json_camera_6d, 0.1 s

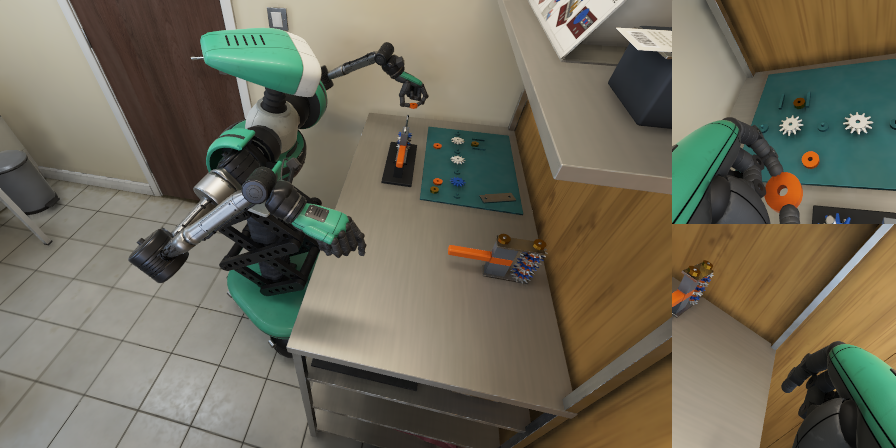R 18 56 732, 31 72 62, 91 -2 -42, 39, tips 15 10 125, 16 84 126, 7 44 74, -10 40 66, -21 39 59. L 294 -443 1325, 10 89 45, -97 19 -16, 15, tips 17 -25 107, 18 -67 108, 6 -45 65, -10 -42 58, -22 -41 53. Base. Camera 815, -1 -70 -71
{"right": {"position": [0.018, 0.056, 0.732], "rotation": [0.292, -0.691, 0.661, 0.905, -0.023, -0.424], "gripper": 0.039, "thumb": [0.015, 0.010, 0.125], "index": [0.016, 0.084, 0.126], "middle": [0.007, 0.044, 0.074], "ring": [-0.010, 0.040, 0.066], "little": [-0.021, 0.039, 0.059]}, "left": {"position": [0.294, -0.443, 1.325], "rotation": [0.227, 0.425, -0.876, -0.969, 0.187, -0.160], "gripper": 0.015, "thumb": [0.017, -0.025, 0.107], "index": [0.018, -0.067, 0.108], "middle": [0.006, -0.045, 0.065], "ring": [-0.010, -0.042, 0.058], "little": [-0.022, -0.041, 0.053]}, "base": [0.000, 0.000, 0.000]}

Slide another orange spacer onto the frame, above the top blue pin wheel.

{"right": {"position": [0.017, 0.056, 0.732], "rotation": [0.292, -0.691, 0.661, 0.905, -0.023, -0.424], "gripper": 0.040, "thumb": [0.015, 0.010, 0.125], "index": [0.016, 0.084, 0.126], "middle": [0.007, 0.044, 0.074], "ring": [-0.010, 0.040, 0.066], "little": [-0.021, 0.039, 0.059]}, "left": {"position": [0.269, -0.439, 1.317], "rotation": [0.277, 0.420, -0.864, -0.955, 0.218, -0.201], "gripper": 0.000, "thumb": [0.017, -0.028, 0.105], "index": [0.018, -0.062, 0.106], "middle": [0.006, -0.045, 0.065], "ring": [-0.010, -0.042, 0.058], "little": [-0.022, -0.041, 0.053]}, "base": [0.000, 0.000, 0.000]}
